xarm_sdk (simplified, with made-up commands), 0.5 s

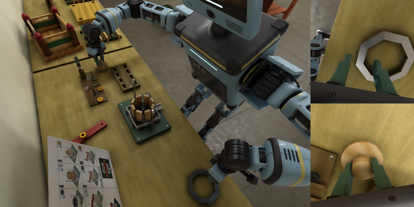R 483 -521 866, 0 0 -100, -87 -49 0, 34. L 370 367 876, 0 0 -100, 99 11 0, 40. Base. Camera 687 383 1566, -36 -50 -79, -83 55 3
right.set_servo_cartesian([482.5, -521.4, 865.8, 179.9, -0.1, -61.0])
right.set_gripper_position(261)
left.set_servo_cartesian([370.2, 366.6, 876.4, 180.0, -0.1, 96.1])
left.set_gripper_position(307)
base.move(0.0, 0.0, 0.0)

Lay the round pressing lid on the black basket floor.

right.set_servo_cartesian([494.6, -441.9, 923.9, 180.1, 0.0, -58.9])
right.set_gripper_position(2)
left.set_servo_cartesian([370.0, 366.7, 876.3, 180.0, -0.1, 96.1])
base.move(-0.2, -0.2, 0.0)
